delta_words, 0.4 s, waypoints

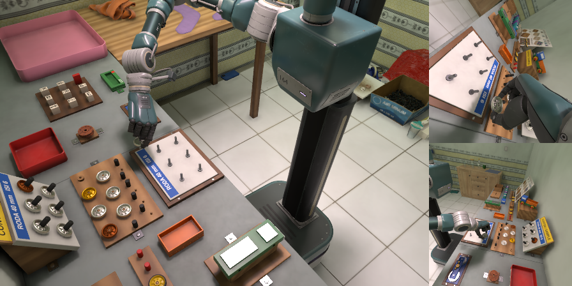R -216 685 687, -33 92 -19, 46 -2 -89, 21, tips 15 21 124, 15 68 125, 6 45 63, -10 42 56, -22 42 51. Base. Camera 765, 0 71 70, 100 0 0

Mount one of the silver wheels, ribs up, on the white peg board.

R right 79 down 9 away 43 ccw 7 close 15t500518496i503482495m500500500r500501499l501499501 B500500500
